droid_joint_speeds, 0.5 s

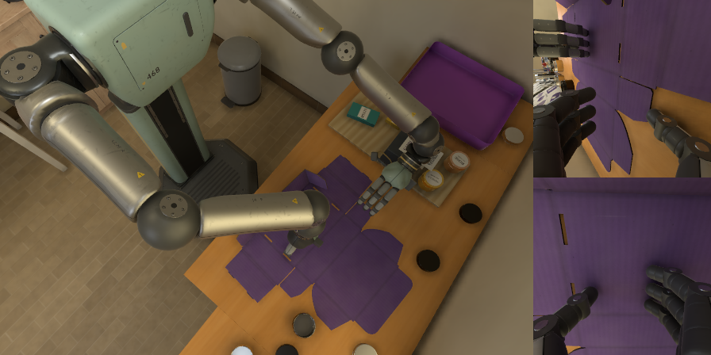R joints 87 7 -116 68 -64 7 62, 583 -46 20, 1 1 -100, -2 100 1, 57, tips 0 -38 144, 23 37 146, 0 36 146, -23 34 146. L joints 72 15 -119 15 -37 76 28, 676 171 45, -6 -78 -62, 5 62 -79, 60, tips 0 39 145, 23 -39 147, 0 -39 147, -23 -39 147. Torso joints 783. Base. Camera 618 -241 957, -24 28 -93, 76 66 0

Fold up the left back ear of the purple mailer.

[0.00, 0.00, 0.00, 0.00, 0.00, 0.00, 0.00, 0.58, 0.000, 0.000, 0.000, 0.000, 0.000, 0.000, 0.000, 0.000, 0.000, 0.000, 0.000, 0.000, 0.01, -0.01, 0.06, 0.04, -0.11, -0.07, -0.08, 0.48, 0.000, 0.005, -0.001, 0.000, 0.000, 0.000, 0.000, 0.000, 0.000, 0.000, 0.000, 0.000, 0.000, 0.000, 0.000, 0.000]
